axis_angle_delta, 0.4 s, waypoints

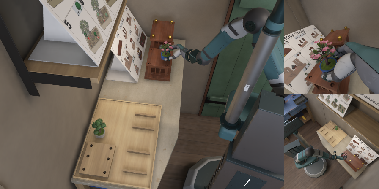R 278 580 1019, -26 81 -53, 95 30 0, 48, tips 15 15 124, 21 77 125, 4 78 125. Base. Camera -784 276 2010, 58 25 -77, 39 -92 0

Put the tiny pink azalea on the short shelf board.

position: 0.1 0.3 0.1; rotation: 0.01 -0.79 -0.62 0.2; gripper: 3.3; thumb: 0.1 1.2 -0.2; index: 0.0 -0.7 -0.1; middle: 0.0 -0.4 -0.1
base: -0.1 0.0 0.1
